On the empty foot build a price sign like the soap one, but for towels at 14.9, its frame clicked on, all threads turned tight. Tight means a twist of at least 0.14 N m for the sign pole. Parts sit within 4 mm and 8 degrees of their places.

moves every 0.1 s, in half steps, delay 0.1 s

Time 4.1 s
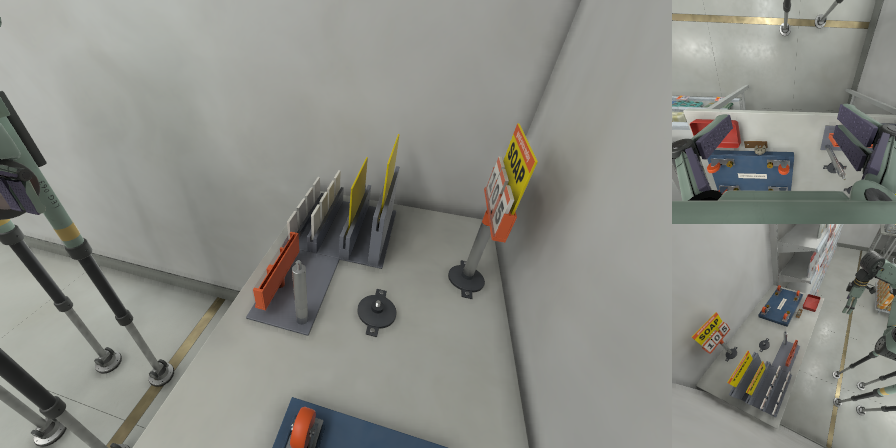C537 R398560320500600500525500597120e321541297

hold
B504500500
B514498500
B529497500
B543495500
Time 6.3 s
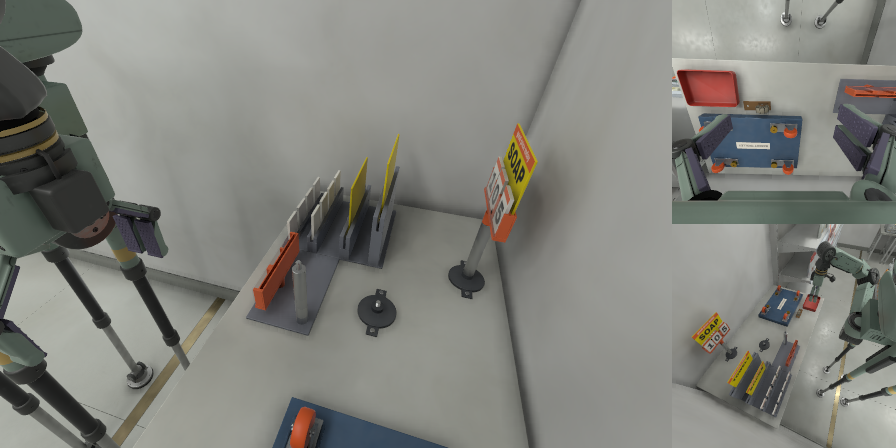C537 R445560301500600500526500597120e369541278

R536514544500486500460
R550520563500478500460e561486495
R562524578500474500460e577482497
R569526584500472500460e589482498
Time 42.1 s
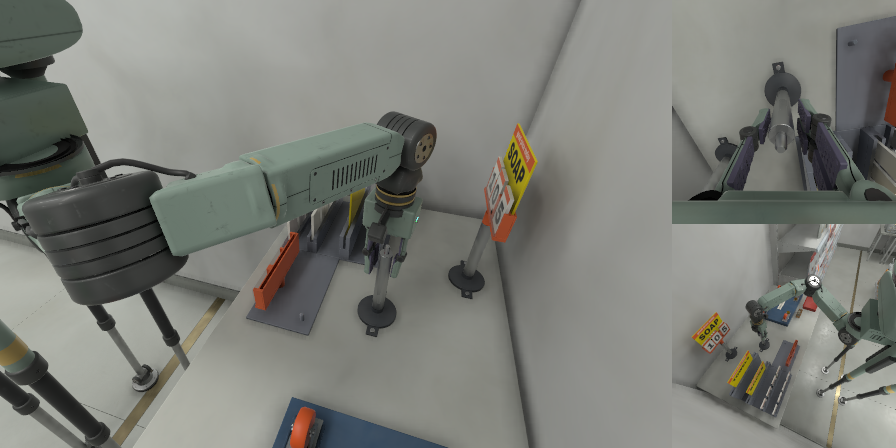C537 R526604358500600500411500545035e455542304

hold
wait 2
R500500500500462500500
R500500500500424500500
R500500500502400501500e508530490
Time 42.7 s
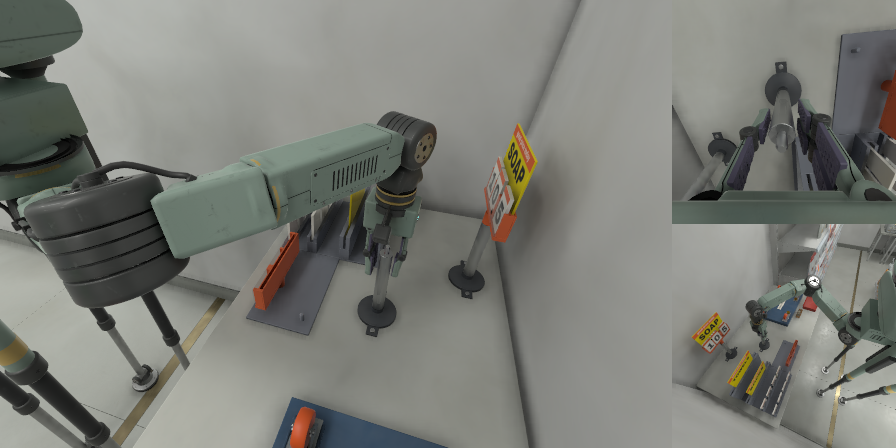C537 R526604358500600500401500513035e455544303

R500500500502390501500
R500500500500386500500
R500502500500386500500
R500502500500386500500
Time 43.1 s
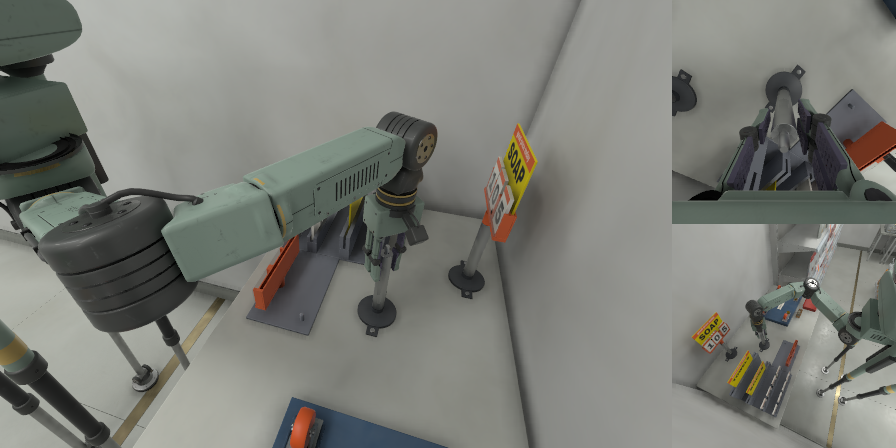C537 R526604358499600500416500445035e456550302

R500500500500388500500
R500500500500388500500
R500500500500388500500
R500500500500386500500
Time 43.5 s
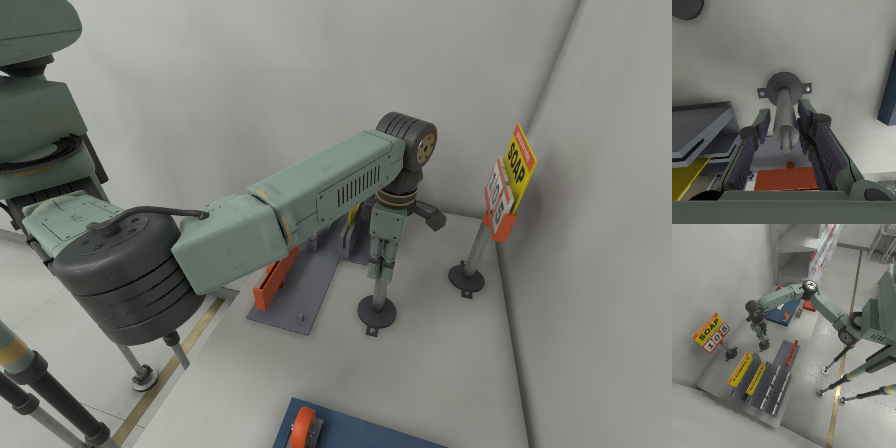C537 R526604358500600500481500402035e457553301

R500500500500386500500
R500500500502386501500
R500500500502388501500
R500500500500388500500e504522499
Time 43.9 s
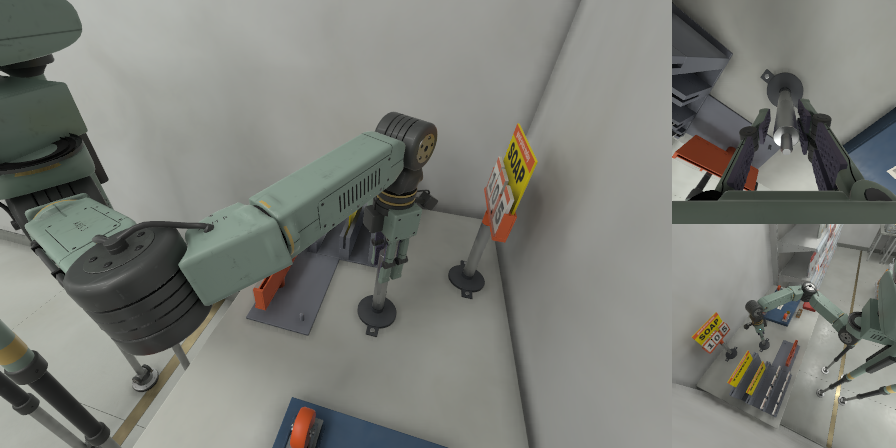C537 R526604358499600500565501424035e458557301

R500500500501386498500
R499502502500384500500
R500500500500386500500
R500500500500386500500e497484501
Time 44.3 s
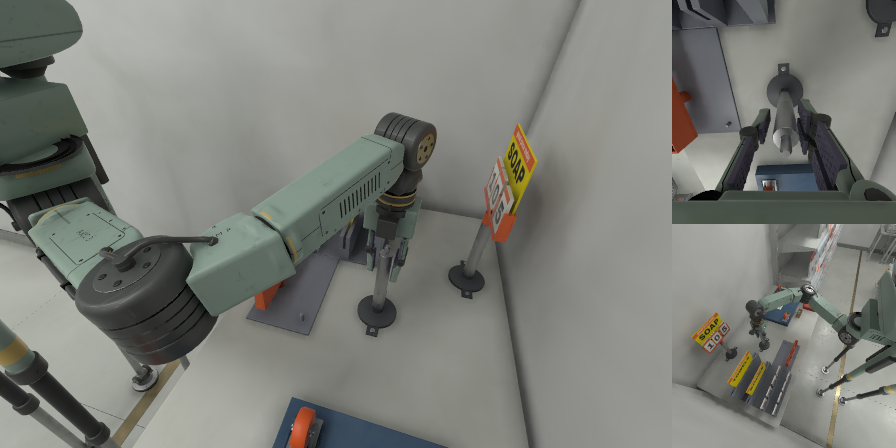C537 R526604358500600500600500495035e459561301

R500500500500388500500
R500498500500386500500
R500500500500384500500
R500500500500384500500
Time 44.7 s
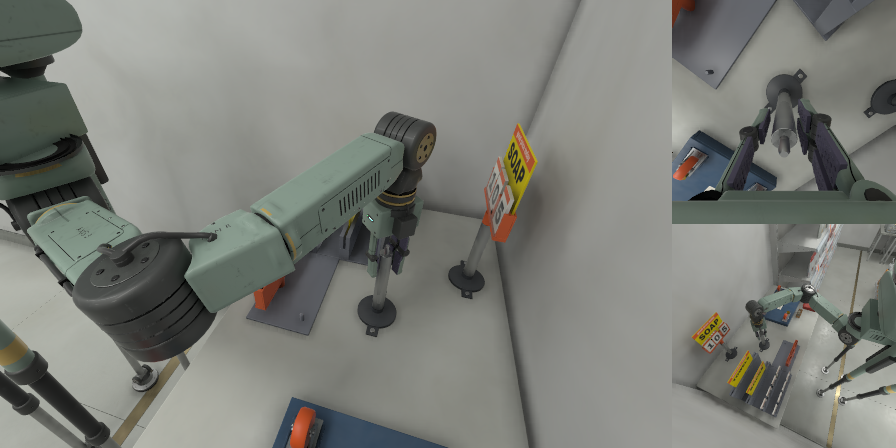C537 R526604358500600500579500562035e459560301

R500500500500386500500e496490499
R500500500500388500500
R500500500500388500500
R500500500500396500500
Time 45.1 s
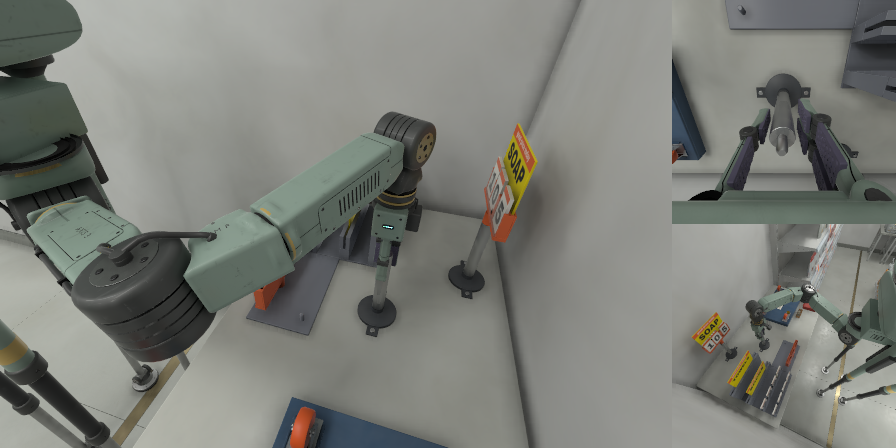C537 R526604358500600500501500600035e459560301

R502500501500404500484
R500500500500426500500
R500502500500452500500
R500500500500478500500
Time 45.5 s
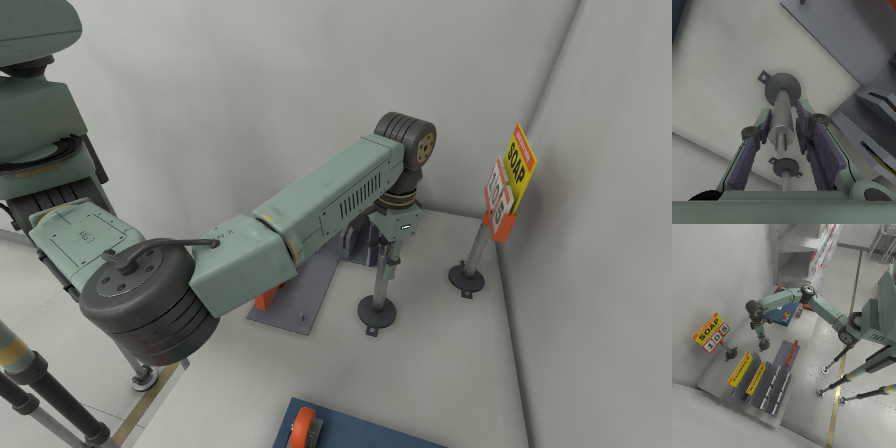C537 R526604358500600500457500591026e459561301

hold
hold
R499500504
R499500504502500501494
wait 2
R498500506500538500500
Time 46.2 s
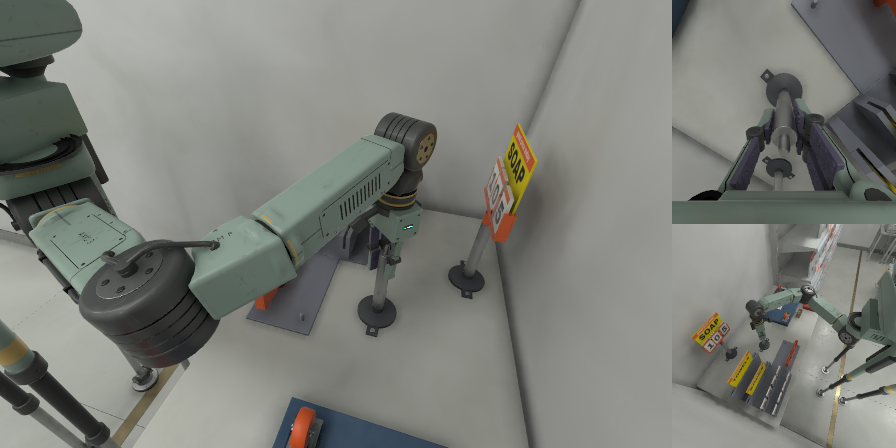C537 R526604358500600500454500589024e459561301

R498500506500578500500
R499500504500604500500
R499500504502612501500
R499500504500614500500
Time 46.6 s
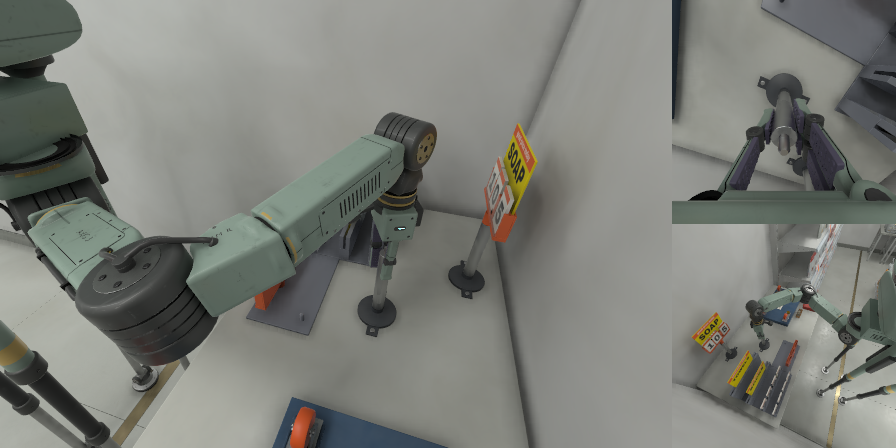C537 R526604358500600500516500599024e459559301

R501500504500610500500
R499500504500584500500
R499500504502560501500
R499500504502544501500
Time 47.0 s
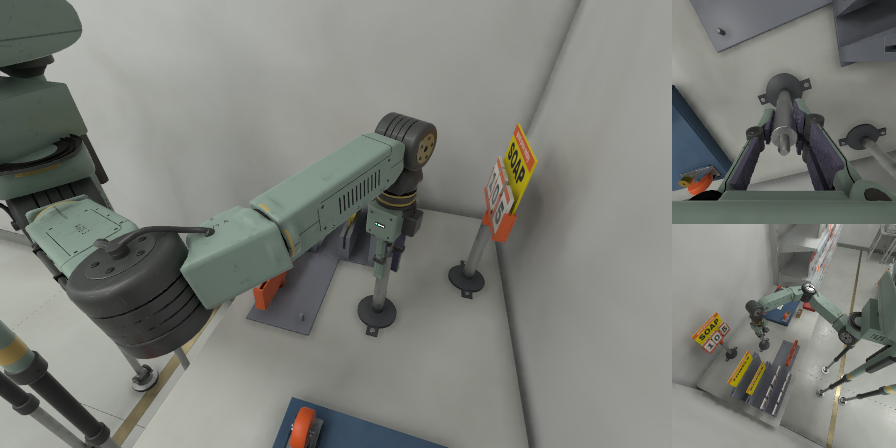C537 R526605358500600499567500575024e458557301

R499500504500540500500
R499500504500540500500
R499500504500546500500
R499500504502570501500
